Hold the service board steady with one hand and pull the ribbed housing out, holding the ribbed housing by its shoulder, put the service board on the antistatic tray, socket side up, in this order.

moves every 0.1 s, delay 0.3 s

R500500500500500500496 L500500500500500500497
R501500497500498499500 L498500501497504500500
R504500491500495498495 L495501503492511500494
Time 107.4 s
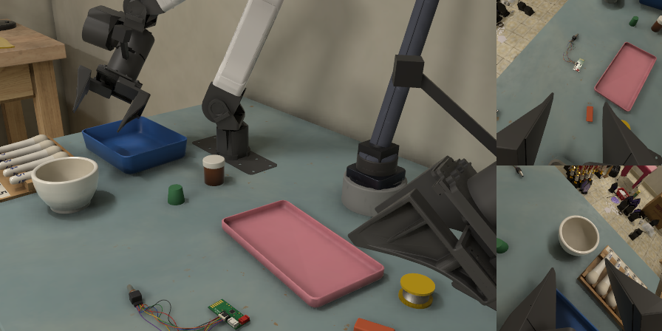C524 R433574455467568434412453495075 L525562355435573521550519585075

R506500485500492496500 L490501504487519501500
R508500479500490495495 L486501506483526502495
R508500477500489495500 L484502508480530503500
R509500477500490495495 L483504509480531503496
R509500477501490495500 L482505509480532503500
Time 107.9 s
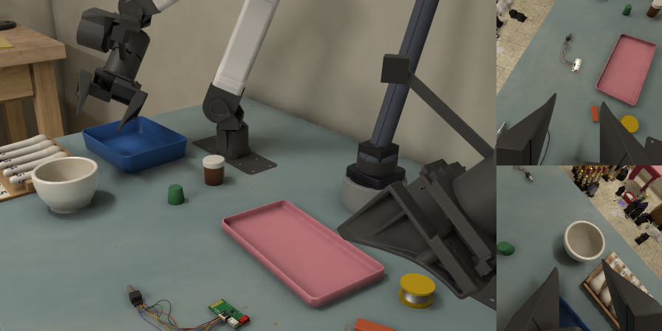C524 R435574452473569432411456490066 L523562357438575523561527575068

R509500477501490495495 L481506509481532503495
R509500476501490495500 L481507509481532503500
R509501477501491495496 L480508509481532503495
R509500477501491495500 L480509509482533504500
R509500477501491495495 L479510510483533504496
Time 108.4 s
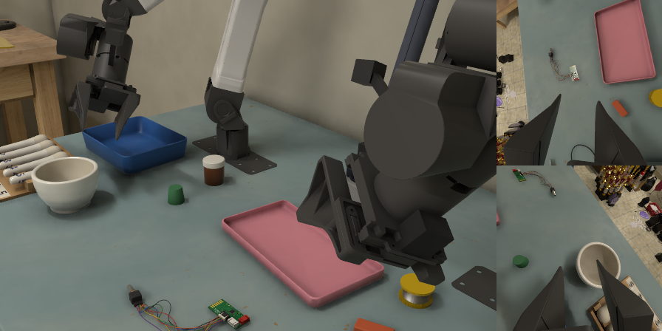C524 R440574439494570429411464472051 L513565362448581528586549516054

R509500476501491496500 L480511510483533504500
R510500476501490496496 L480511510483534505495
R509500476502490496500 L480512509484534505500
R508500476502491495495 L481514508485534505495
R509500476502491495500 L482515508485534505500
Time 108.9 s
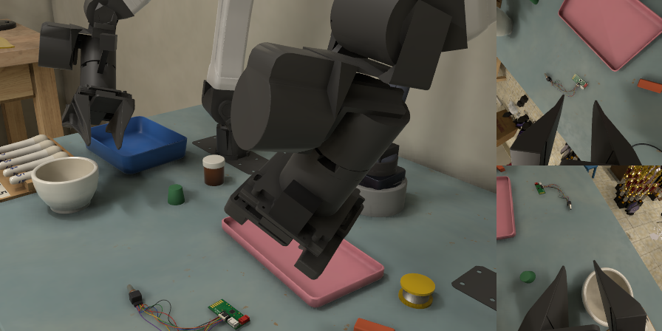C524 R444574427511571430414472458038 L503570366458586529573551455040

R510500477502490495494 L484515508485533504500
R510500477502489495500 L484515508485534505500
R509501476502489495500 L484516507486534505500
R509502477502488494500 L486517506486534505500
R510502477502487494500 L487518506486535505500
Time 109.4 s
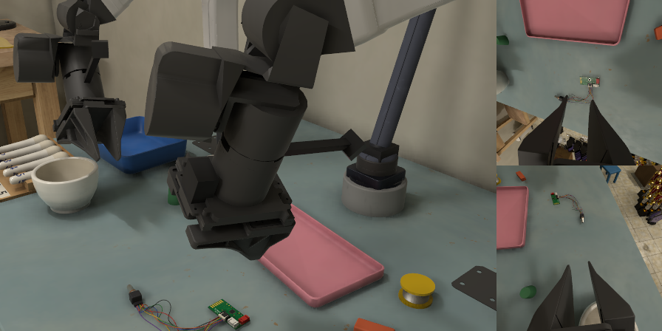C524 R449574416528571436420480443027 L494576371466590528529538412035

R510501478502487494500 L489518505487535505500
R510501479503486494500 L490518504487534505500
R509502483504485493500 L492518503487534505500
R507503487504485493500 L493519503488535505500
R505503492503487494500 L496518502490531504500
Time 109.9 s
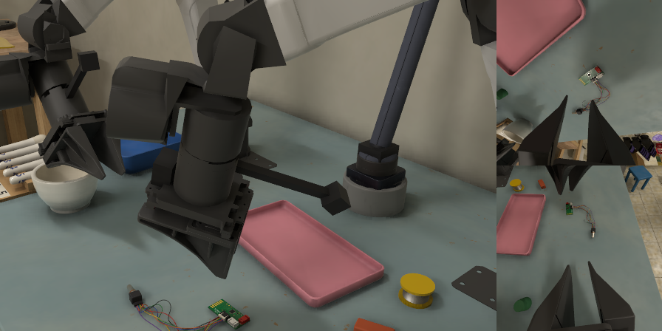C524 R453575405547570446432489427027 L488585374473593525470517406035

R503502495502490496500 L499515501492524503500
R502501498502494497500 L500510500494515502500
R501501499501497499500 L500506500497507501500
hold
L500502500500501500500
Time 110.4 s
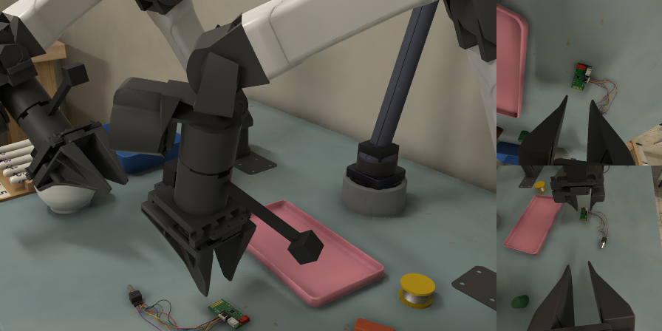C524 R455576400563567461449499414027 L486592375477595521428498431035

hold
hold
L501503502
L501506503500500500497
L500510504
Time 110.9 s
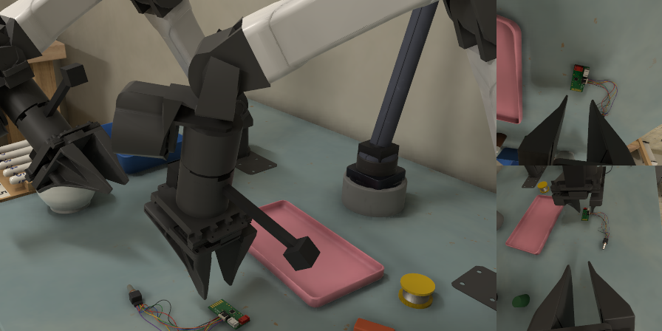C524 R456576400564567462450500414027 L486593374477595520426497433035

L500513505
L500515504499500500500
L501516503
L500515502
L501512501
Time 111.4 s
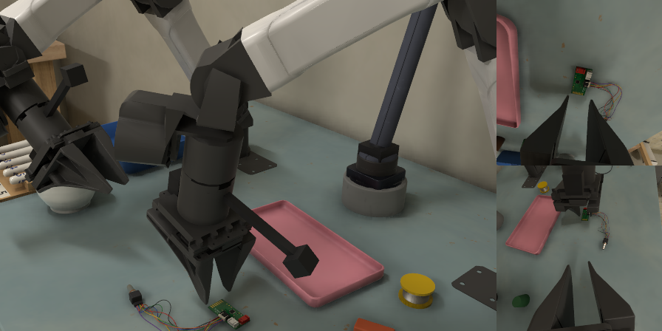C524 R456576400564567462450500414027 L486596376477595520426496433032

L501508500
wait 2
L501505500500499500469
L501504500
L502504501500500499500
hold
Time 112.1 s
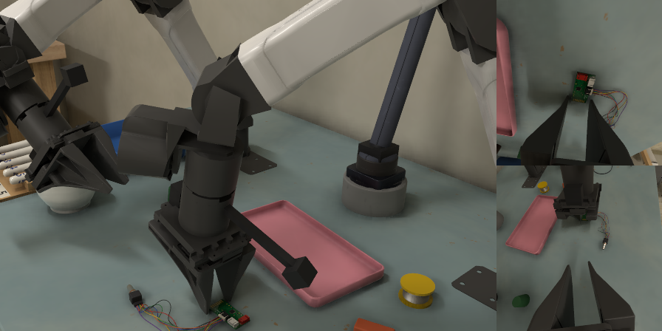C524 R456576400564567462450500414027 L486600377477595520426496433032

hold
L502501501498503502500
L502499500497506505500
L502498500496509508500
L502497499495511511500
L502496499494513513500
L502495498494514513500
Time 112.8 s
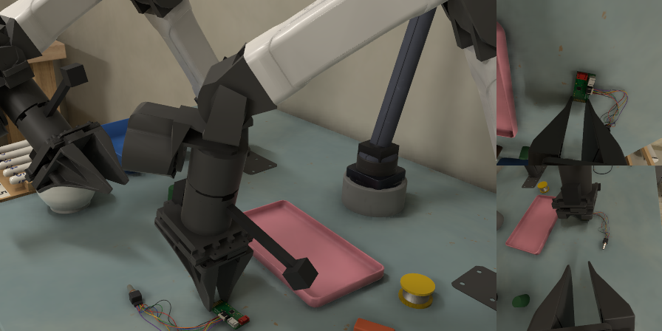C524 R456576400564567462450500414027 L486599377474595519424492436021

L502495499494514513500
L502494500494514514500
L503494501495514514500
R501502498 L503494501495514514500
R506504492501498501500 L503495501495513514500
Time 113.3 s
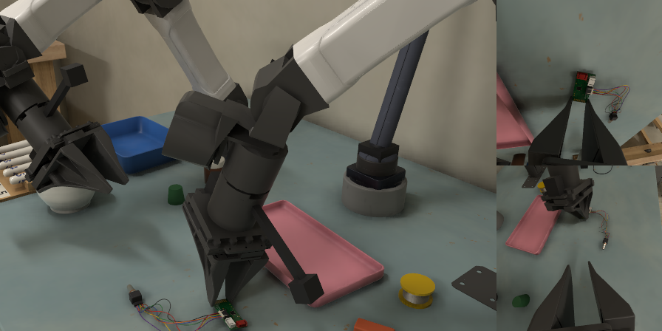C524 R456576400564567462450500414027 L487598377460590519416472454021

R513505485501496503500 L503496501495513514500
R521507478502494505500 L504496501495514514500
R526508474502494506500 L504496503495515514500
R528509472502493506500 L503497502495514514500
R530509471502493506500 L503498501495513514500
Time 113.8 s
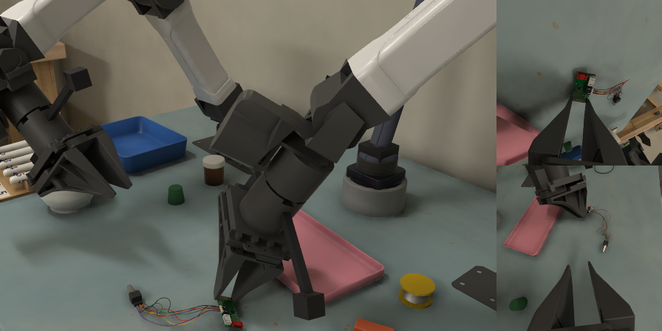C524 R458577397564568465452500412027 L489595377444580522417449477021

R530509472503493507500 L503499501495513514500
R531509473503492508500 L502499501495513513500
R530510474503491508500 L501501502496511511500
R530512474503491508500 L501503501498508507500
R530515475503490509500 L504507501499504502500
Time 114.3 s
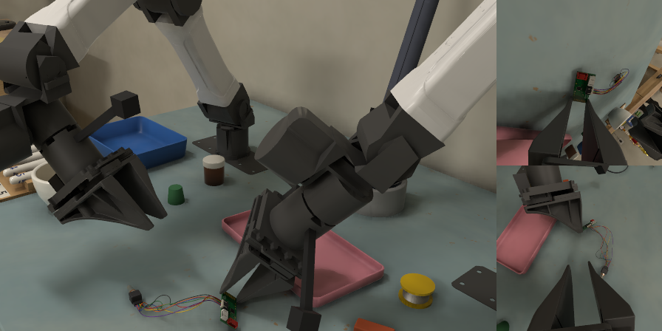C524 R472580384560576474462498407027 L491595377433568530428430501021

R529516478504488510500 L507511500500501497500
R521515485504489510500 L508512499
R512513492503491508500
hold
R502504499501498502500
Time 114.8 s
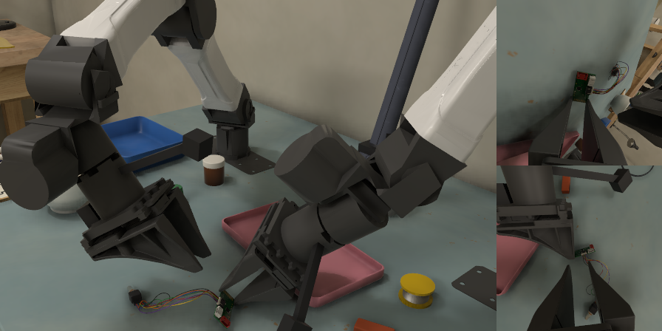C524 R486586371551585488479498402027 L491595378429561535438422511021

hold
hold
R497507500
R496513500501499501500
R498516500
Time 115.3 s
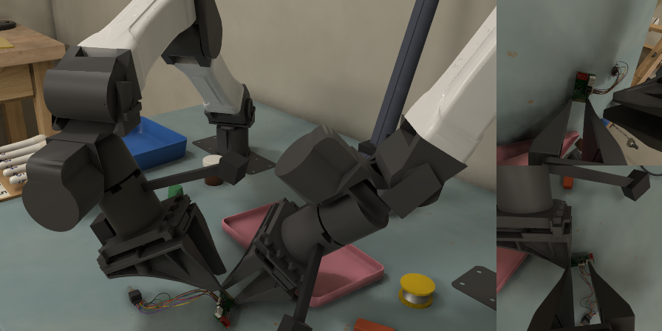C524 R489589369546589494487500401027 L491595378429561535438422511021

R498516500
R498512500
R499509501
hold
hold
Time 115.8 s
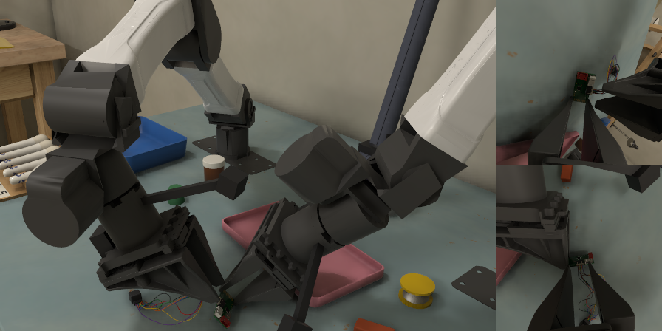C524 R488593369545589494488500401027 L491595378429561535438422511021

hold
hold
hold
hold
hold
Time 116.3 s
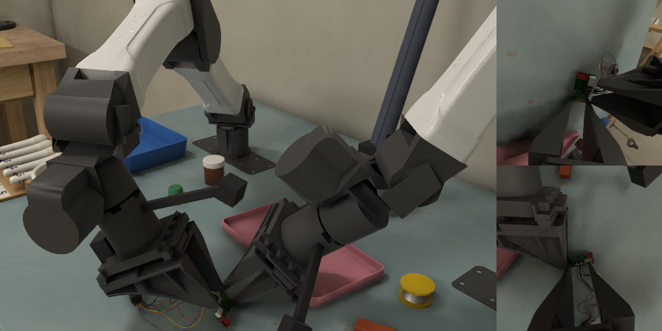C524 R488594369545589494488500401027 L491595378429561535438422511021

hold
R499504500501500500490
hold
R498503500
hold
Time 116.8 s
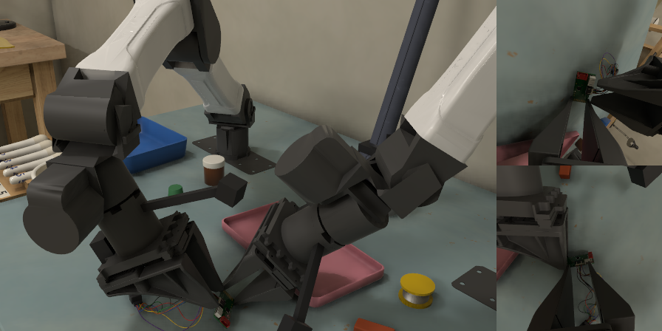C524 R488594369545589494488500401027 L491595378429561535438422511021

hold
R499502500499501500500
hold
hold
hold
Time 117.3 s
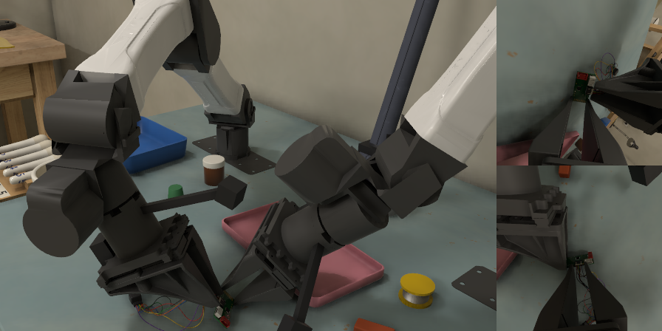C524 R488595369545589495488500401017 L491595378429561535438422511021

R499501501500500501491
hold
R498501501500501500497
hold
hold
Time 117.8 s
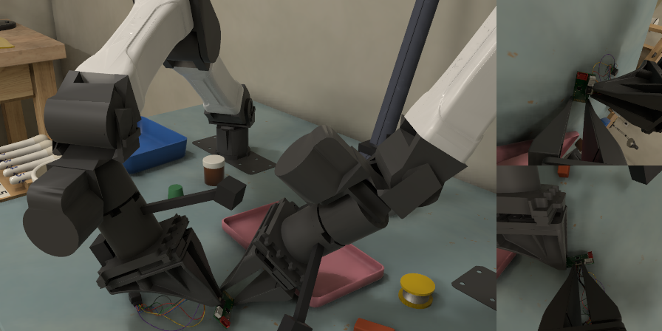C524 R488595369545589493487499401010 L491595378429561535438422511021

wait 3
L514518499500500491500
L520525499500499488500
R496498500500500501500 L526531499501499485500
R493494499499501501500 L532537496501498482500
R491491498498501501500 L538543497500498478500
R489488497497502501500 L543549496500497475500
R486485495496503501500 L544550496
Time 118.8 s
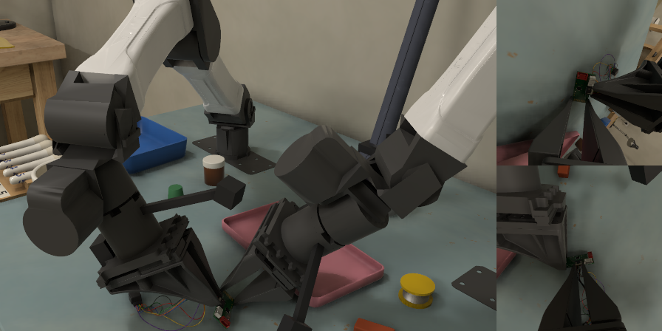C524 R488595369546589493487499401010 L491595378430561536438422510021

R484482494495503501500
R482478494494503502500
R482478493494503502500
R489485496496502501500
hold
hold
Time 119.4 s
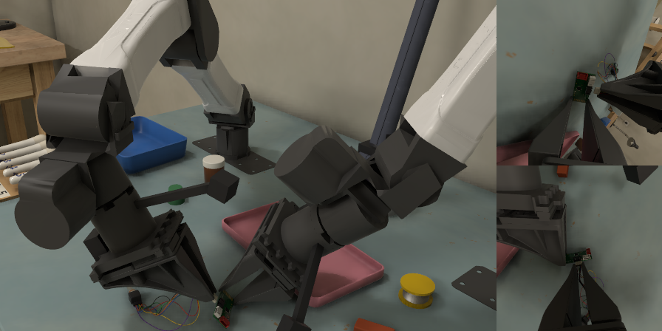C524 R485592368545589490485497401010 L491595378430561536438423510021

hold
hold
hold
hold
hold
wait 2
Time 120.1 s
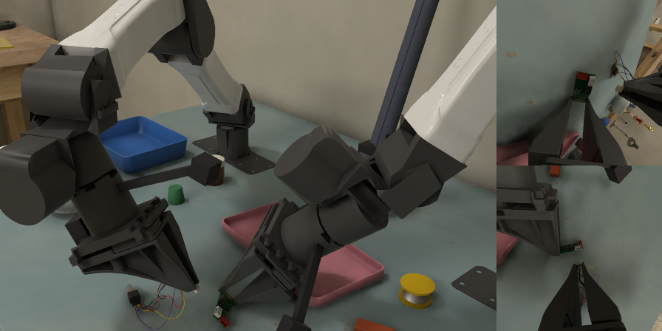C524 R482589367543589487483493402010 L491595378430561536438423510021

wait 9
L533536496500498481500
L522522496500498487500
L511510497500499494500
L501498499500499499500
L499493501500498496500
L501490502501496491500
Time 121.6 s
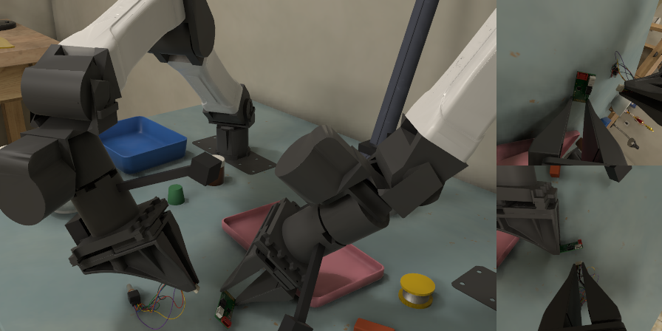C524 R482589367543589487483493402010 L491595378430562536438423511021

L505486506502495487500
L510485511502493485500
L515487516502493483500
L519491520502493482500
R502501501 L522494522502493482500
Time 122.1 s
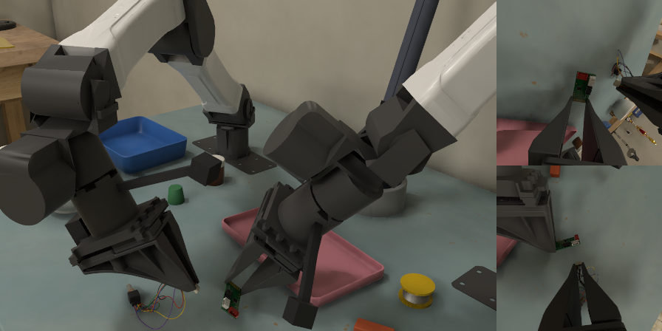C524 R482589367543589487483493402010 L492591379437570533427432506021

R503504500 L523496524502493483500
R503509500500500501500 L524500525501493482500
R504511500 L525504527501493481500
R504515500500500501500 L524508525501493482500
R504515500500500501500 L523510523502493482500
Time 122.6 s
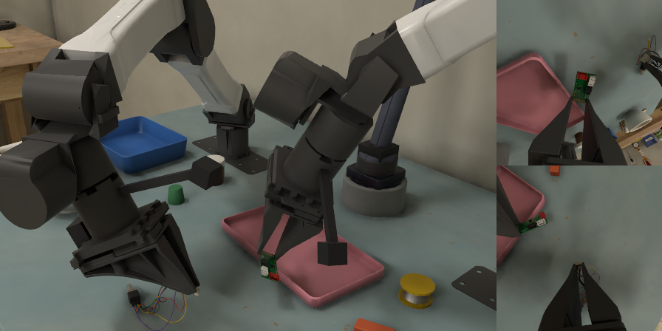C524 R482591367543589487483493402010 L503588390457586529410457494021

R503514499 L519514519501493482500
R503515500501500501500 L516517517501493483500
R503513500 L511519512501495488500
R502512500501500501500 L508519508
R501509501 L504515504500499498500
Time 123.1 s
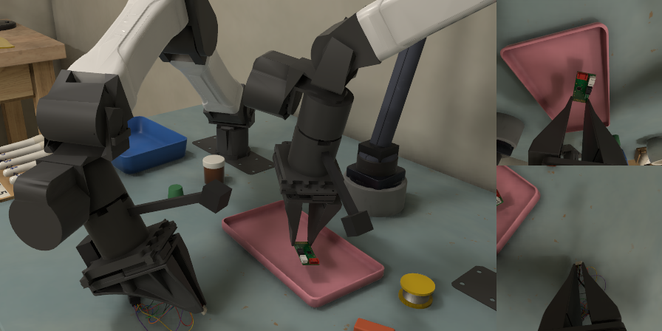C524 R484597367542590486484493402010 L514593401483594528402487482021

L502510502
L501507500
hold
L501507501
hold
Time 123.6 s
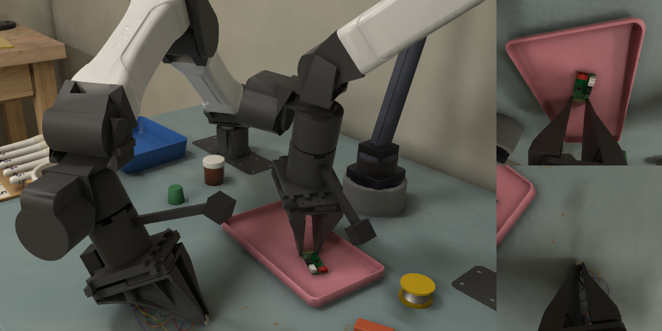C524 R484600366541590486484492402010 L516599404489595528402495479021

R501504501501500500513 L501507500500500499510
R501502501 L501504500500500499507
R501500501 L502501501
L503501501500501498500
R501499500501500501507 L502499500500500499506
R501492500500500501500 L501491500
R499482502500500500511 L502481498500500500509
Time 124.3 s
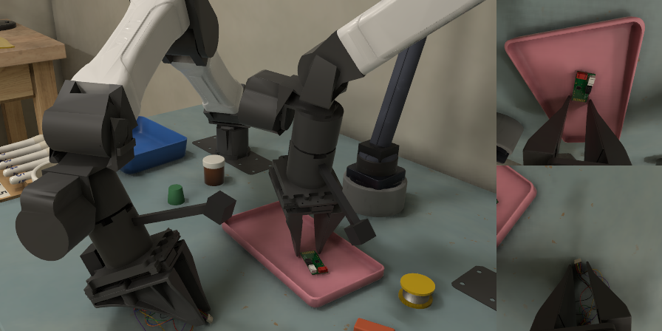C524 R484600367541590486484493402023 L516599404488595528403494478028

R496472507 L506471494
R495464511499500501505 L511466487501501500503
R489462515498500501500 L516469479
R485465519 L519474476
R485475519499500500500 L518481479
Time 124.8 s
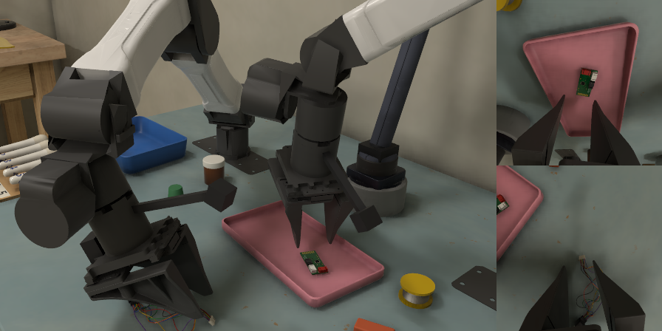C524 R484595368541590488484494402041 L518593402490596528402496479043

R490484517 L515488483500500500500
R495492510 L510495490
hold
hold
R500497501
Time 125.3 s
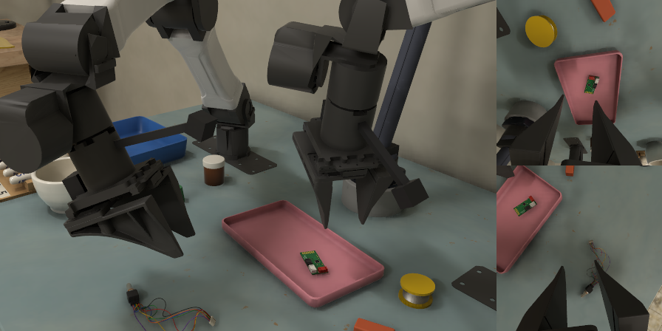C524 R478581376540590486484492402046 L525581393490595528402496479046

hold
hold
hold
hold
hold
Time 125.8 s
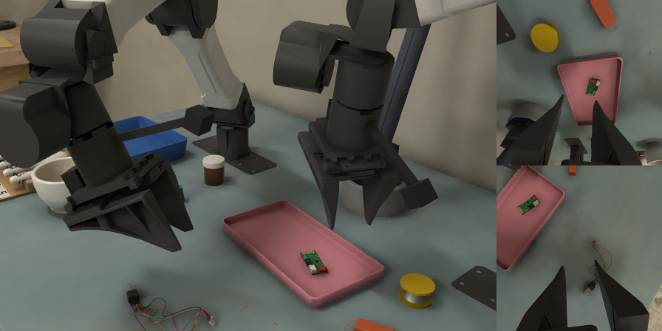C524 R478580377541590487484493402046 L526581392490595528402496479046

hold
hold
hold
hold
hold
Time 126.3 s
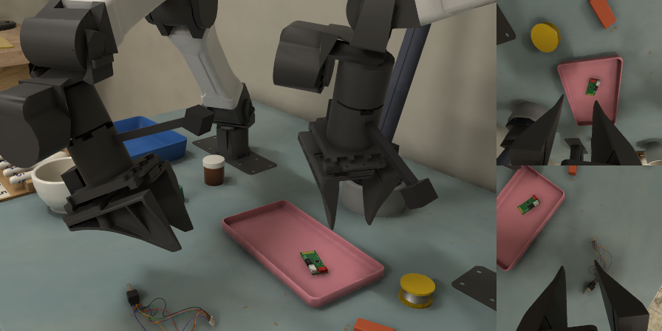C524 R478580377541590487484493402046 L526581392490595528402496479046

done
